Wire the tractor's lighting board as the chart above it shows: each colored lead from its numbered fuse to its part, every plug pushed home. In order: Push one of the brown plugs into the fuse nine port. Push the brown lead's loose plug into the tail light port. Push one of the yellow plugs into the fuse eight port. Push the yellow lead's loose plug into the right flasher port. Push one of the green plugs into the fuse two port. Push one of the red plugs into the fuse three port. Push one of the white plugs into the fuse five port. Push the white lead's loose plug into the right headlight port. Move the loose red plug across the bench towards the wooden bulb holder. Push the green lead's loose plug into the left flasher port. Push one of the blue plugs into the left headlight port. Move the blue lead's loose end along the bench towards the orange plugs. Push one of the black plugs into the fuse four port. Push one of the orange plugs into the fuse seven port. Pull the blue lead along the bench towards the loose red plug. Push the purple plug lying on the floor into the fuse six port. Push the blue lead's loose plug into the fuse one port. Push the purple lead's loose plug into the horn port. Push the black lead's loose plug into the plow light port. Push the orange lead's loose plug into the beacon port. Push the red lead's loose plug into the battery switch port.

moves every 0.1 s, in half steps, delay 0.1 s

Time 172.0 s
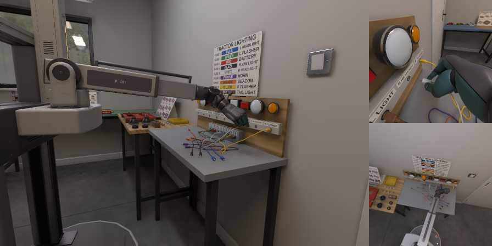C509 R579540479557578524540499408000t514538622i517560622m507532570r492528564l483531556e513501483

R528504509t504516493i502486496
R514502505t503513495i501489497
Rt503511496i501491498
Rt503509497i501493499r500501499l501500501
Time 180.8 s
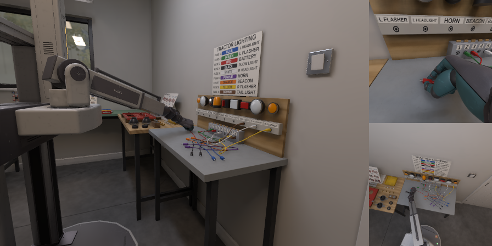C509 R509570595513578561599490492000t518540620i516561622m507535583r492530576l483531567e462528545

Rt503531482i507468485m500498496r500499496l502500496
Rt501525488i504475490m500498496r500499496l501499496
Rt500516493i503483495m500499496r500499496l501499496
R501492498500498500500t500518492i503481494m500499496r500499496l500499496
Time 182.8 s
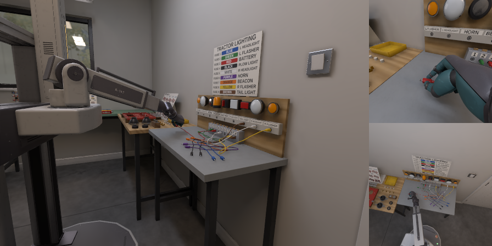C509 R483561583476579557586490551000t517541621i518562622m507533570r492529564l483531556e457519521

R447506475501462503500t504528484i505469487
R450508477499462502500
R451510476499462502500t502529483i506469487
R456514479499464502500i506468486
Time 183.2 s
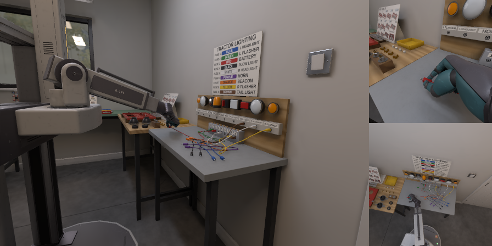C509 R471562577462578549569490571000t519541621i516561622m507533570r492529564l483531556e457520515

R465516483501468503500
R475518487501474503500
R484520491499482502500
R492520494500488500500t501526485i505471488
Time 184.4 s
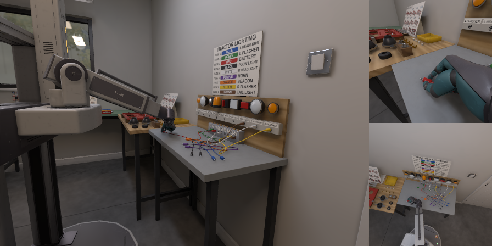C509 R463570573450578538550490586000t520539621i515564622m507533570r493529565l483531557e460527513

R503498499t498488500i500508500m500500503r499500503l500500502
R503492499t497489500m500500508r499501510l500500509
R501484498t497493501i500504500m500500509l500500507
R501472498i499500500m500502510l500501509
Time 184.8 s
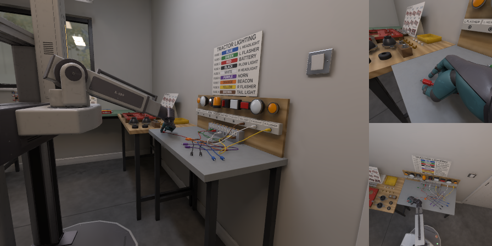C509 R463569573450578538550490586009t517528621i516571623m507533576r492529571l483531562e460526513

R501464498t498499501r500501503
R501468498i500498500m499503505r500501503l500501502
R500484500i500497500m499501503r500501502l500501502
Rm500501503l500501502
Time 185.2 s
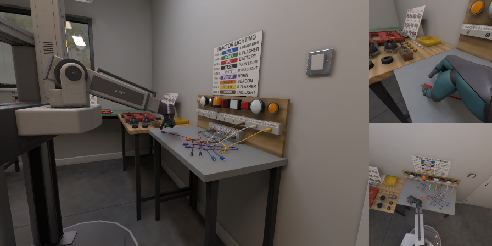C509 R463562573451578538550490586011t515527622i515570623m506536585r491531577l482532567e459521513

R503498499m500501502l500501503
hold
hold
R509486494500502500500
R519470487498506499500l500500501
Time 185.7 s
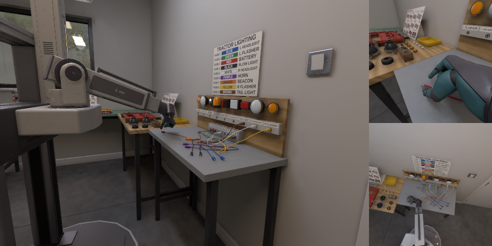C509 R463562574450578538550490586011t515527622i515568623m506536587r491531578l482532570e460520513

R538460470498512499500
R554456457498518499500
R568456448497520498500
R573458444497520498500
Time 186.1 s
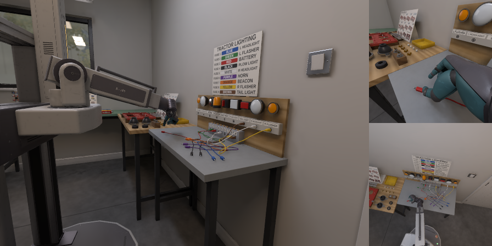C509 R470555568454579541557491582011t515527622i515568623m506536587r491531578l482532570e462514508

R578460440497522498500
R581462439497522498500
R580464441497522498500
R580464441497522498500
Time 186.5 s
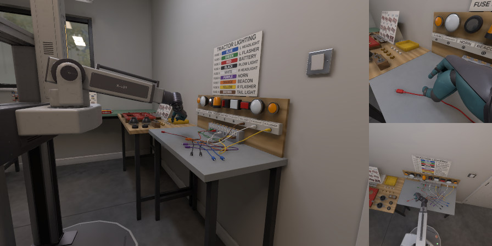C509 R487546556462581545569491572011t515527622i515568623m506536587r491531578l482532570e469506498

R574468442497522498500
R569470446497522498500
R557474457498520496500
R543480469498516496500
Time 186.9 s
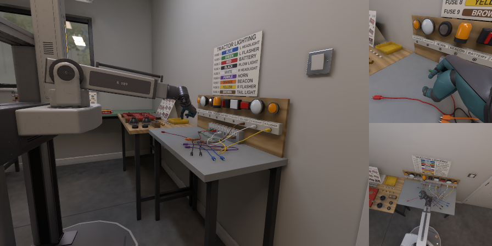C509 R504538544472582549580492559011t515527622i515568623m506536587r491531578l482532570e476498488

R524490483498510499500
hold
hold
hold
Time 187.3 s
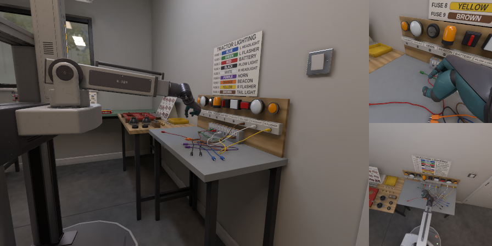C509 R508537541476583550584491554011t515527622i515568623m506536587r491531578l482532570e477497487

B500503500
B500512500
B499524500
B499536500
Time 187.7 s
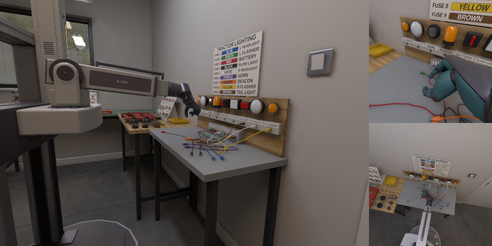C509 R507536545476583551584491554011t515527622i515568623m506536587r491531578l482532570e476497492

B499546500
B499553500
B499556500
B498557500
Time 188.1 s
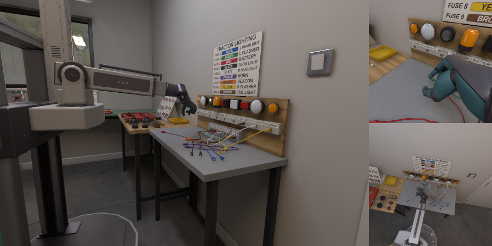C509 R503537564476583550584491554011t515527622i515568623m506536587r491531578l482532570e472497507

B498554500
B499548499
B499539499
B499528500
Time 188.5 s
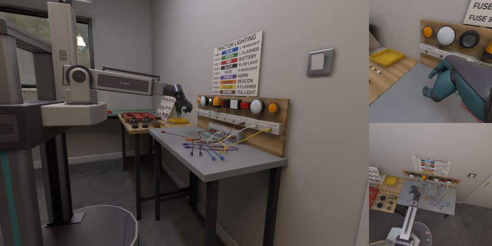C509 R498537585476583550584491554011t515527622i515568623m506536587r491531578l482532570e467497529

B500515500
hold
hold
hold
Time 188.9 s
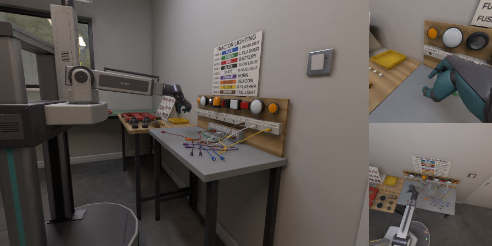C509 R497536590476583550584491554011t515527622i515568623m506536587r491531578l482532570e465497536

hold
R515510489500504500500
R533520474498510499500
R552528461498516499500
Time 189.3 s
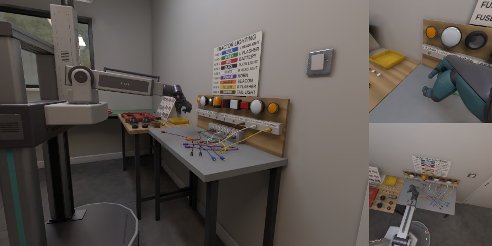C509 R500539587478583551586491551011t515527622i515568623m506536587r491531578l482532570e467498535

R564534454497518498500
R571540450497520498500
R573542448497520498500
R569546450497520498500
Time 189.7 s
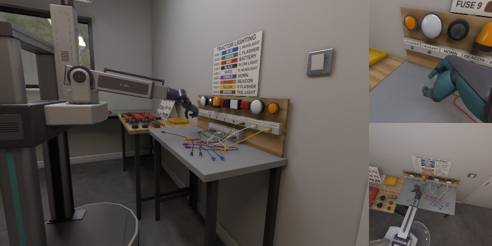C509 R514547578486584552592491539011t515527622i515568623m506536587r491531578l482532570e475505529

R564550454497520498500
R550550464497518498500
R535546474497514498500
R519536484
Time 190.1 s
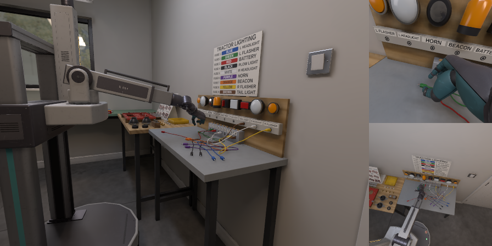C509 R525557570493585552596491528011t515527622i515568623m506536587r491531578l482532570e480513526

R508526491498504499500
R505514496
hold
hold
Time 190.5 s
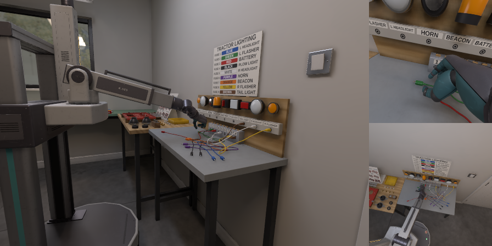C509 R527560569495586551596490526011t515527622i515568623m506536587r491531578l482532570e481516526

R500500500
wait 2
R503508514500502500500
R507518529500504500500t500502500i500502501
R507528532501504498500t500506500i500498500
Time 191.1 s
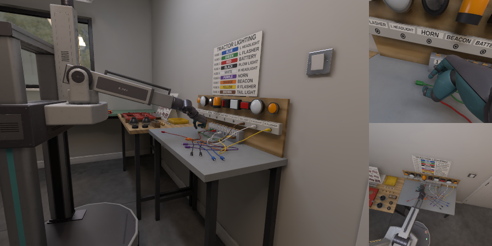C509 R527562571495586551596490525011t515527622i515568623m506536587r491531578l482532570e481517529

R505534528501504498500i500497500
R503534517t500505500i501495500
R502530508t500505500i501496500
R501520503t500505500i501496500
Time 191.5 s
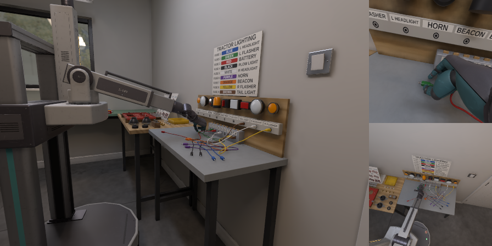C509 R528568576497586551597489523003t515533622i516565623m506536587r491531578l482532570e481524532

Ri500495499
R503508499t498503500i500495499
R503508499t499504498i501494499
Rt500518491i503481494m500499496r500499497l501499498
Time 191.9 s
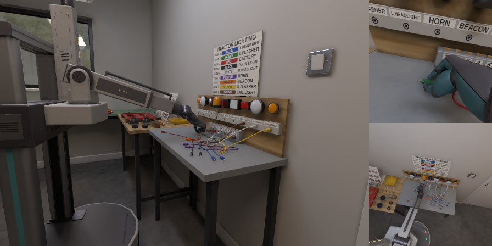C509 R527570576497586552597489523000t517537622i516561622m506536587r491531578l482532570e481524532

R502506501t502530483i506469487m500498496r500499496l501499496
Rt502532481i506466484m500498496r500499496l502499496
R503502499t502531482i507466484m500498496r500499496l502499496
Rt502530483i506467484m501498496r500499496l501499496
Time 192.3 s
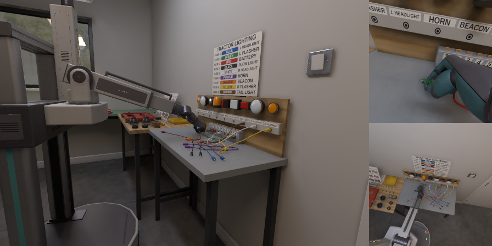C509 R527570577497586552597489523000t518539621i516560622m506535583r492530575l483531566e481524532

Rt502529484i506468485m501499496r500499496l501499496
Rt501526486i505471487m500499496r500499496l501500496
R502492501t501525487i505472488m500499496r500499496
R502476501t501524488i505473489m500499496r500499496l500500498
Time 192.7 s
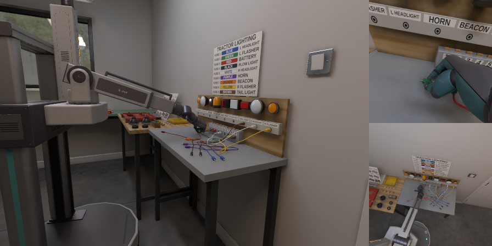C509 R528570577497586552597489523000t518539621i516560622m507533578r492529571l484530561e481524532

R499452504502504501500t501521490i504477491m500499496r500499496l500500498
R496434509502510501500t499513495i502485496m500499496r500500496
R492426519504520501500t499510496i502489497m500500496r500500496l500501499
R488430524504528501500t499511496i502488497l500501499
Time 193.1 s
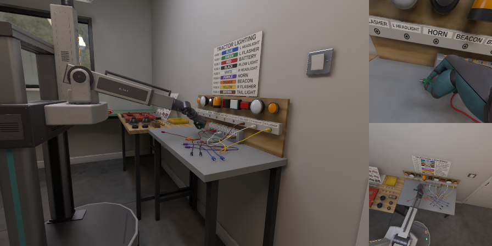C509 R527561578498585552597490520000t517538621i516560622m507532573r492528567l484530558e480517534

R485446529504528501500t500515494i502487496m500501498r500500497
R485460529504528501500t501516493i502486496
R485472529504528501500t502518492i503485495r500501498
R482478529504528501500t502519492i503482494
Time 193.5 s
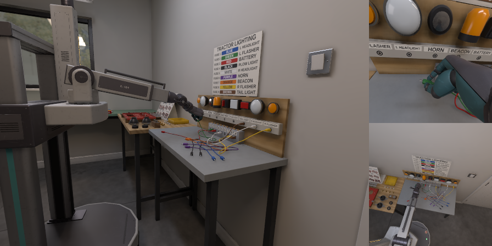C509 R524548584510584554599490497000t515538621i516559622m507533570r492528565l483531556e469506545

R482484529504526501500t503521491i504480493
R481486531504528501500t504524488i504476491
R479488534504530501500t504525487i502474489
R479490537504532501500t505525487i500473488
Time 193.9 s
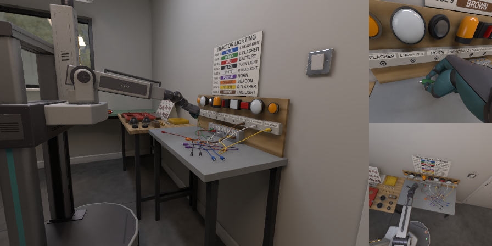C509 R521545590519583553597491479000t515539621i521559622m507533570r492529564l483531556e463504552

R477494540504536501500t506525488i504474490
R478498543507538500500
R478498546507538500500t505524488i504476491
R481500545506538502500t504522490i504479493
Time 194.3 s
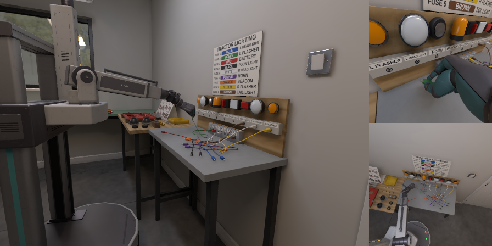C509 R515543599534580549587492451000t516538622i516559622m507533570r492529564l483531556e454504571

R484500545504538501500t503519491i503481493
R485502546504540501500t503518492i502483494
R491502548506540502500t503517493i502486496
R499500548506538502500t503516494i502488497
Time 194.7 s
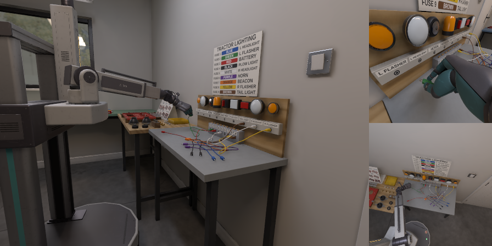C509 R512543609547578540570495428000t516537622i516558622m507533570r492529564l483531556e452504590

R507498546506536502500t502515494
R515496545504534501500t502515494i502490497
R524496539503528502500
R529496532503522502500t502512496i501492498
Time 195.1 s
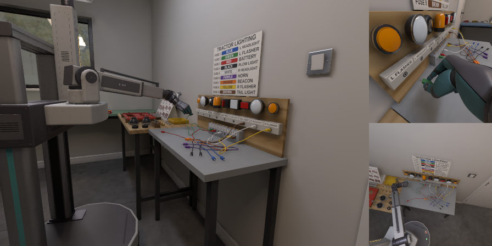C509 R514542618556577530549498413000t517537622i517559622m507533570r492529564l483531556e457503607

R527496521502512501500t501509497i500496499
R522498510500504500500i500497499m500500502l501500502
R513500502i500496499r499501500l501500503
Rt502510496i501494498m500500502
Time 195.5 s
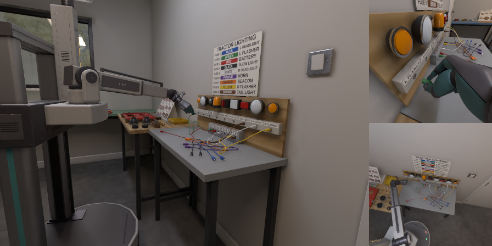C509 R518542622558577526542499409000t517537622i516560622m507533571r492529564l483531557e461503613

R503500499t502510496i501491498l500500502
Rt502511496i502488497m500500499r500500498l500500501
Rt502514494i503484495
R503498499m500500498l501500500
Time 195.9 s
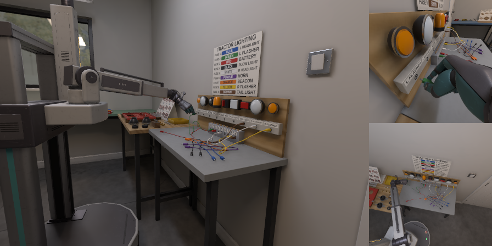C509 R519542623558577526542499409000t517539621i516561622m507533572r492529566l483531558e462503613

R512496501i502486496
R518496503i501485496r500500498l501500499
R518498503
R514498505t501515494i502483495
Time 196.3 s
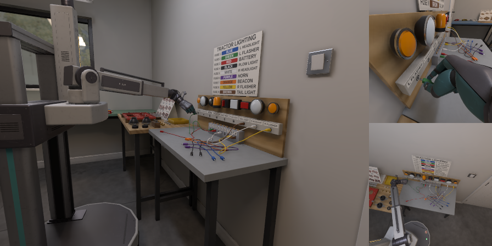C509 R521542623558577526542499409000t517539621i516561622m507533570r492529565l483531557e463503614

R510498502t501515494i502486496
R506498502
R504500501t502516493i502486496
Rt503518492i503484495
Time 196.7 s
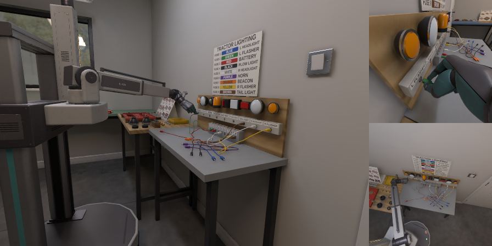C509 R522541624558577526542499409000t517538622i516560622m507533570r492529564l483531556e465503614

Rt503519492i503483495
Rt503520491i503481494
Rt503521490i503480493
Rt502520491
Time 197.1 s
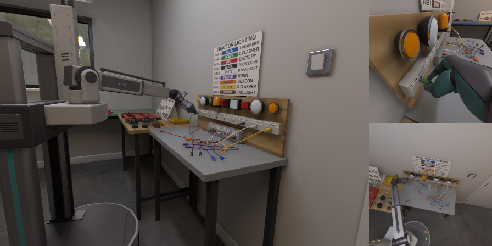C509 R522541624558577526542499409000t517538622i516559622m507533570r492529564l483531556e465503614

R506496502i503481494
R506494502
R505494503
R505496503
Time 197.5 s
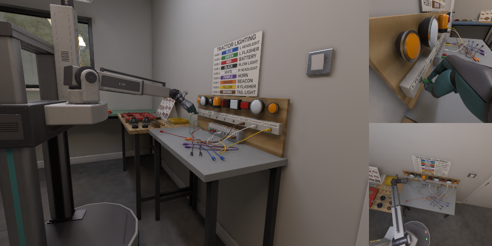C509 R523541624558577526542499409000t516539621i516560622m507533570r492529564l483531556e465502615

R507498505
R510502507
R512502511t504519492i503482494
R511502512
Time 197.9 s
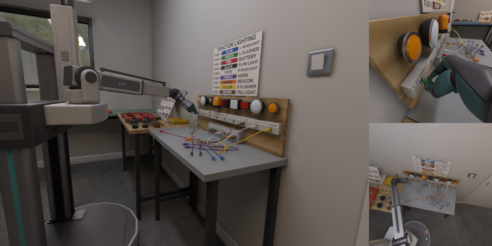C509 R523540624558577526542499409000t515539621i516560622m507533570r492529564l483531556e466502616

R508502513
R509504511t505519491i504477492
R511504508t506521490i505472490
R512504504t506523488i506469488
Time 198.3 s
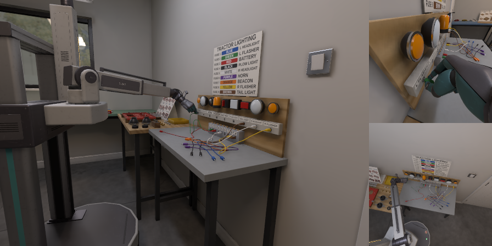C509 R523540626558577525541499409000t515541621i516563622m507533570r492529564l483531556e466502617

R513504502t507523487i506468487
R513504502i506470488
Rt507523488
hold
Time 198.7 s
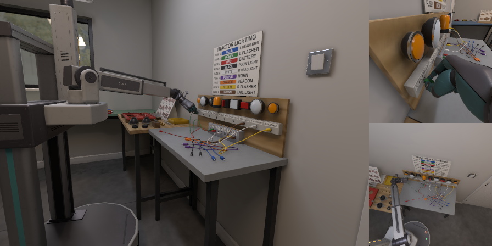C509 R524541625558577525542499409000t515541620i516562622m507533570r492529564l483531556e467502617

hold
R507502505
R508502506
R509502504
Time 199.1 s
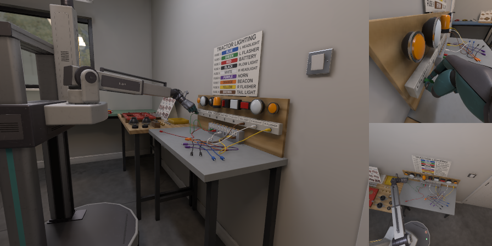C509 R525541625558577525542499409000t515541621i516562622m507533570r492529564l483531556e467502617

R512502501
hold
hold
hold
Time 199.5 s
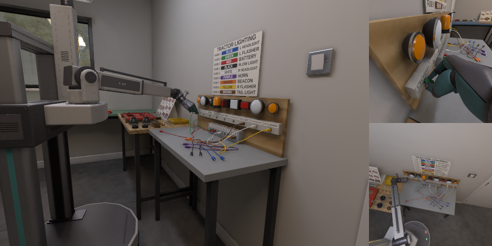C509 R525540625558577526542499409000t515541621i516562622m507533570r492529564l483531556e468502616

R507502500t506518492i504478493
Rt502506498i501492499
R506500499t499500500i499500500r500500501
R506500499t500500499i499501500r500500499
R504500498t500500499i500501500r500500499
R499498494t501500499i500501500r500500499
R488486482500502500500t501498500i500503501
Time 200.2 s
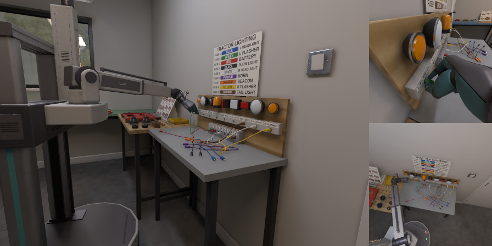C509 R525540625558577526542499409000t514538621i516563622m507533570r493529564l483531556e467502616

R480476466500506500500t501498500i499504501
R477474438499514502500t500499499i499502500
R483480413499524502500t500497500i500501500m500500503r500500502l500500502
R492488399499530502500t500493500i500503500m500502505r499501505l500499505
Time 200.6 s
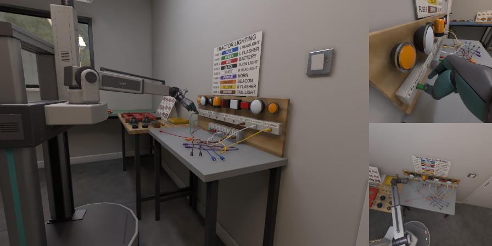C509 R522536618559578523538499407000t515535621i515566623m507533570r493529564l483531556e465498611

R498494394497532501500t500493501i500502500m500502507r499500505l499500507
R504500393497532501500m499502511r499500503l499501510
R508504391496530502500t500497501r500500506
R512508391498530503500m500501504r500500505
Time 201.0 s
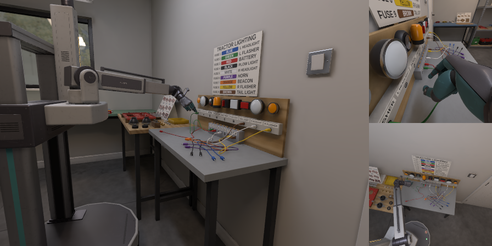C509 R521535593562578507514498401008t515528622i515568623m506535581r492529570l482531565e468497596

R514510393499528502500m500501503r500500504
R515512391497528501500m500501503r499501503l501501502
R515512391496528502500l501501502
R518514393497528501500m500501502l501501502
